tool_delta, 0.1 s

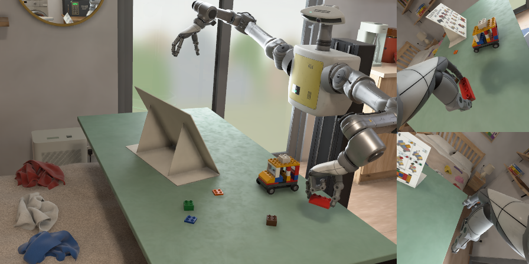R -33 420 2279, 0 100 0, -92 0 -38, 104, tips 9 -10 133, 25 112 135, 6 113 135, -11 113 131. L 412 648 1237, 0 100 -1, 83 0 -55, 38, tips 12 -12 134, 18 -85 135, 7 -48 68, -11 -46 60. Base. Camera 749, 2 34 94, 100 -6 0

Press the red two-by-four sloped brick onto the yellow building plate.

R500500500t500500500i500500500m500500500r500500500 L527464469500501513485t504465493i503534491m500500500r500501501 B500500500
